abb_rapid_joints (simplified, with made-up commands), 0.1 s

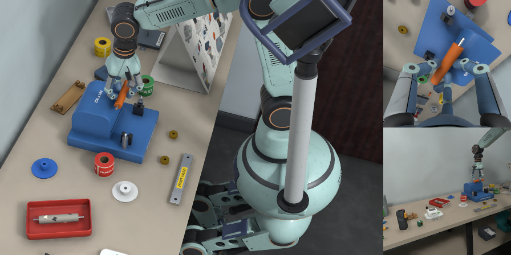R joints -8 4 103 -2 61 12, 416 56 160, 0 0 -100, 100 -5 0, 25, tips 0 -22 146, 17 11 145, -17 11 145. Torso joints 166. Camera 182 1252 1354, 1 -68 -73, -98 -16 13
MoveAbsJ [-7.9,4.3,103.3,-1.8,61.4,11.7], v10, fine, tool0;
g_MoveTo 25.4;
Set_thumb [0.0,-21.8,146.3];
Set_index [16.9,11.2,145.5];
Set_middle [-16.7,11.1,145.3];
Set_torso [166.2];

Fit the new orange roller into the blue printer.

MoveAbsJ [-10.2,1.4,109.2,-2.4,58.5,14.8], v300, fine, tool0;
g_MoveTo 10.5;
Set_thumb [0.0,-13.1,143.2];
Set_index [9.9,5.2,142.2];
Set_middle [-8.9,5.0,141.3];
